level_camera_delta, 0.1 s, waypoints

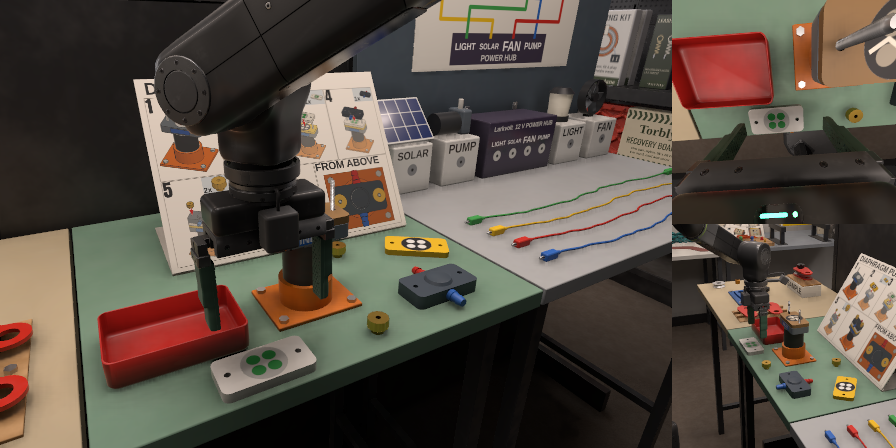R -67 263 405, 0 100 0, 87 0 50, 110. Camera 340, 0 40 92, 100 -1 0

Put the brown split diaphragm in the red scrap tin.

R514398559500499500500
